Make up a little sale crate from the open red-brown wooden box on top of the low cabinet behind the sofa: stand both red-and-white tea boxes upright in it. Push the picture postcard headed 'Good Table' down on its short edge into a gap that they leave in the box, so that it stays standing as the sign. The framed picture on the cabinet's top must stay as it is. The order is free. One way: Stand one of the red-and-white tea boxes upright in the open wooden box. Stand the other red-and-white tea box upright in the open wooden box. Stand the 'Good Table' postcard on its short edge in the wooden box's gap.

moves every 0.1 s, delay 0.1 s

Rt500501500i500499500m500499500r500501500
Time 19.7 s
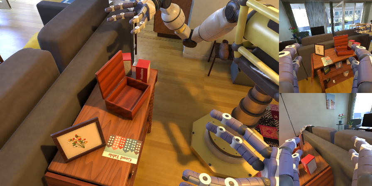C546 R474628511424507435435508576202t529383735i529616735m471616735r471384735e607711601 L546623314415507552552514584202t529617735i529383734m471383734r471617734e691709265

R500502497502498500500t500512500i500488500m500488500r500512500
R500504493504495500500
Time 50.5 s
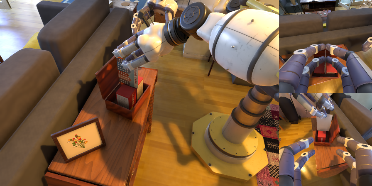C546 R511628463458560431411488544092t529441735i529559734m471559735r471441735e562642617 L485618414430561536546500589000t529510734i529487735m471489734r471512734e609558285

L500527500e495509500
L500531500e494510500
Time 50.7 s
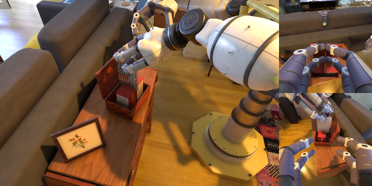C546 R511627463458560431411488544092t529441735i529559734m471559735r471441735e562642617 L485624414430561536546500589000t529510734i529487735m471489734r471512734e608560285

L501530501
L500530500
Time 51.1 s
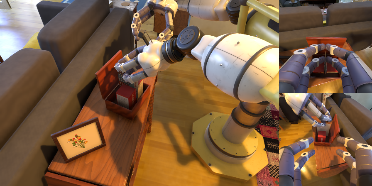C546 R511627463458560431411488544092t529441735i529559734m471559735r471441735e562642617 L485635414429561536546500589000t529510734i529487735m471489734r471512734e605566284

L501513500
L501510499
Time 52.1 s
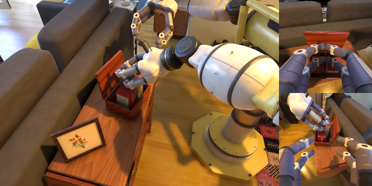C546 R511628463458560431411488544092t529441735i529559734m471559735r471441735e562643617 L485644414430561536546500589000t529510734i529487735m471489734r471512734e603570284

Lt500517500i500485500m500485500r500514500
Lt500521500i500480500m500480500r500520500
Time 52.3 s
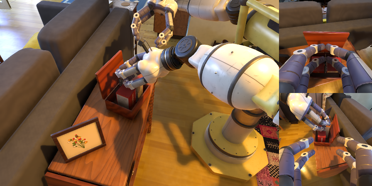C546 R511628463458560431411488544092t529441735i529559734m471559735r471441735e562643617 L485644414430561536546500589002t529513734i529485734m471487734r471513734e603570284

Lt500518500m500483500
Lt500509500r500510500
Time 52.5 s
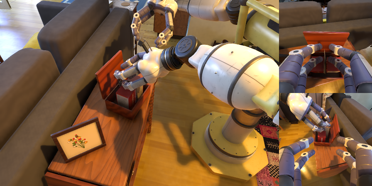C546 R511628463458560431411488544092t529441735i529559734m471559735r471441735e562643617 L485644414430561536546500589031t529528734i529472734m471473734r471527734e603570284

Lt500503500
hold
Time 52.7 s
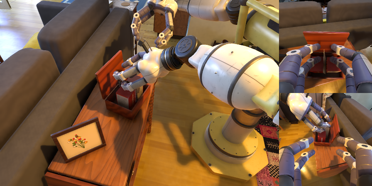C546 R511628463458560431411488544092t529441735i529559734m471559735r471441735e562643617 L485644414430561536546500589040t529533734i529467734m471468734r471531734e603570284

L500498500t500499500
L500487500i500501500
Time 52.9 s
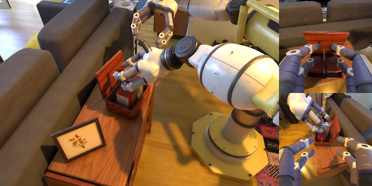C546 R511628463458560431411488544092t529441735i529559734m471559735r471441735e562643617 L485644414430561536546500589042t529534734i529467734m471467734r471533734e603570284

L500476499
L502467499
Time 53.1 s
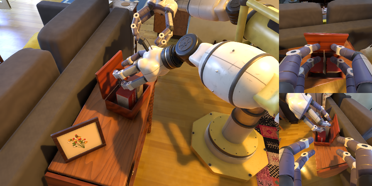C546 R511628463458560431411488544092t529441735i529559734m471559735r471441735e562643617 L485640414429561536546500589040t529533734i529467734m471467734r471533734e603569284

L504464498e511478502
L506460497e514475501
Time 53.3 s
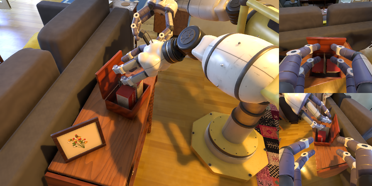C546 R511628463458560431411488544092t529441735i529559734m471559735r471441735e562643617 L485633413429561536546500589040t529533734i529468734m471467734r471533734e605566283

L509457496
L511456494
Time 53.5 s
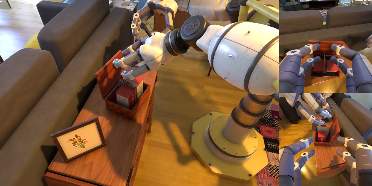C546 R511628463458560431411488544092t529441735i529559734m471559735r471441735e562643617 L487624413429561536546500589040t529533734i529468734m471467734r471533734e608560283

L510460494
L508466496
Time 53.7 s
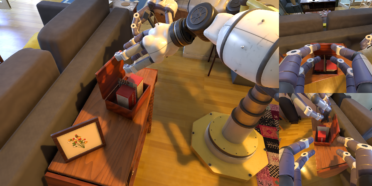C546 R511628463458560431411488544092t529441735i529559734m471559735r471441735e562643617 L489614411429561536546500589040t529533734i529468734m471467734r471533734e612556282

L506478498e509489500
L502489498
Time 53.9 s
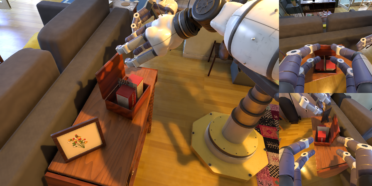C546 R511627463458560431411488544092t529441735i529559734m471559735r471441735e562643617 L491608411430561536546500589040t529533734i529468734m471467734r471533734e614554281

hold
L499501499500500500500
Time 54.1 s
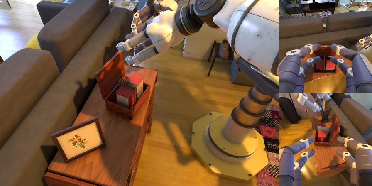C546 R511628463458560431411488544092t529441735i529559734m471559735r471441735e562643617 L492606411430561536546500589040t529533734i529468734m471467734r471533734e616552282

hold
hold
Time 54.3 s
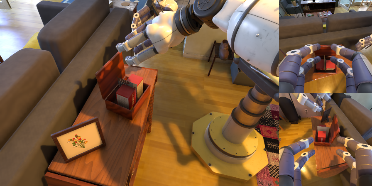C546 R511628463458560431411488544092t529441735i529559734m471559735r471441735e562643617 L491606410430561536546500589040t529533734i529468734m471467734r471533734e616552282

L500500500
hold
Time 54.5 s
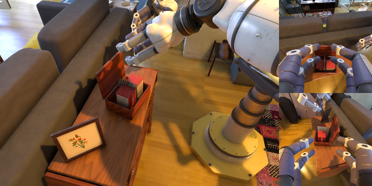C546 R511627463458560431411488544092t529441735i529559734m471559735r471441735e562643617 L491606410430561536546500589040t529533734i529468734m471467734r471533734e616552282

hold
hold
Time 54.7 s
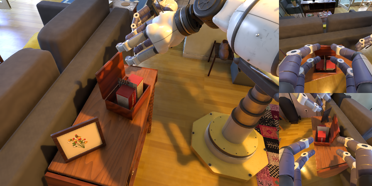C546 R511628463458560431411488544092t529441735i529559734m471559735r471441735e562643617 L491606410430561536546500589040t529533734i529468734m471467734r471533734e616552282

hold
hold
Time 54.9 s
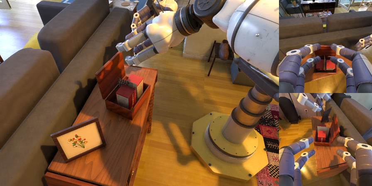C546 R511628463458560431411488544092t529441735i529559734m471559735r471441735e562643617 L491606410430561536546500589040t529533734i529468734m471467734r471533734e616552282

hold
hold
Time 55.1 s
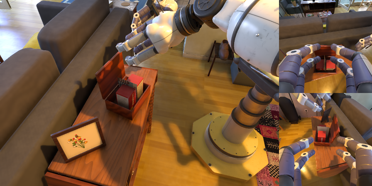C546 R511628463458560431411488544092t529441735i529559734m471559735r471441735e562643617 L491606410430561536546500589040t529533734i529468734m471467734r471533734e616552282

hold
hold
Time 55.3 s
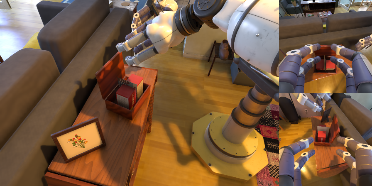C546 R511628463458560431411488544092t529441735i529559734m471559735r471441735e562643617 L491606410430561536546500589040t529533734i529468734m471467734r471533734e616552282

hold
hold
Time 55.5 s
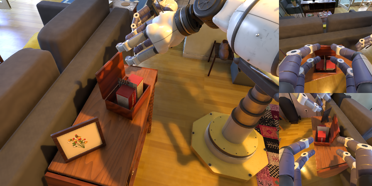C546 R511628463458560431411488544092t529441735i529559734m471559735r471441735e562643617 L491606410430561536546500589040t529533734i529468734m471467734r471533734e616552282

done
